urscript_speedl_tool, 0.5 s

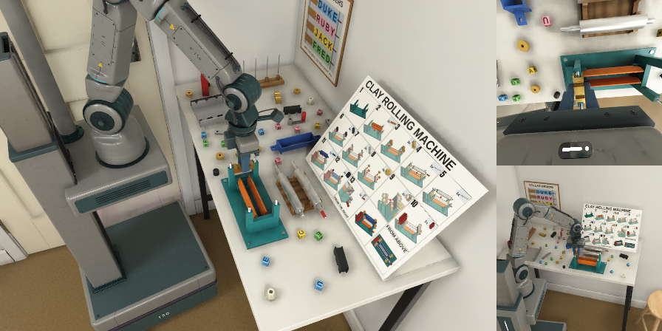R -13 701 689, 1 100 0, 32 0 -95, 19. Camera 796, 0 72 70, 100 0 0

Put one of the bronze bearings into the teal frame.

speedl(in_tool([0.000, 0.000, 0.023, 0.00, 0.00, 0.00]), a=5)
rq_move(255)
